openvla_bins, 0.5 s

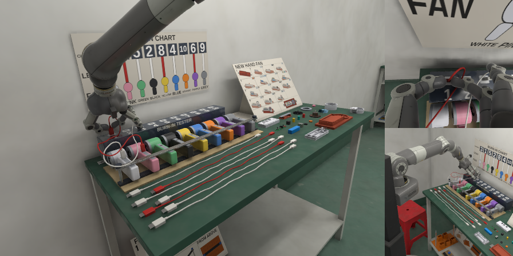R -285 -2 773, -20 61 77, 83 -32 47, 8, tips 0 -18 158, 30 95 176, 0 14 161, -30 95 176. Base. Camera 341, -7 -94 -33

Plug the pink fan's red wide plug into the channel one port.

127 125 127 128 128 128 0 128 128 128 128 128 128 128 128 128 128 128 128 128 128 128
